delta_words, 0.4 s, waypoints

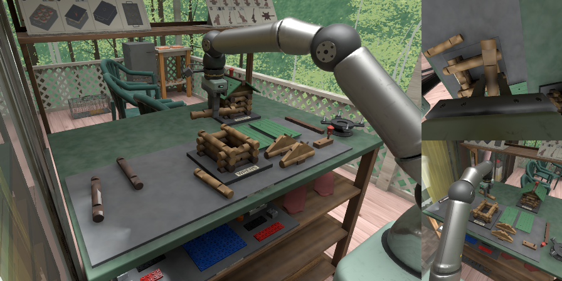R 9 323 871, -1 100 2, -38 -2 93, 26. Camera 504, 0 44 90, 100 0 0

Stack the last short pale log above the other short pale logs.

R right 13 down 49 away 20 ccw 11 close 8
